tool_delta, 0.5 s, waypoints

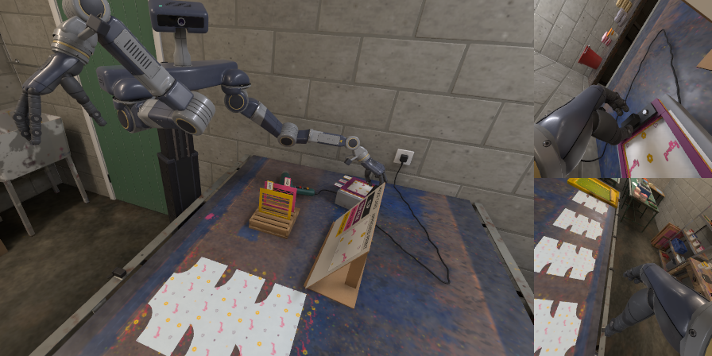R -384 202 500, 14 99 -6, -64 5 -77, 96, tips 15 -12 123, 21 106 124, 4 106 125, -13 107 122, -28 104 102. L 551 651 1071, 28 96 5, -74 18 65, 26, tips 15 -27 124, 24 -68 126, 6 -67 125, -10 -40 66, -21 -40 59. Base. Camera 790, 2 51 86, 100 -5 0

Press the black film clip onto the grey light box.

R499500500500500500500t500500500 L499564428494513492501t500499500i500500500m500501500l501500500 B500500500
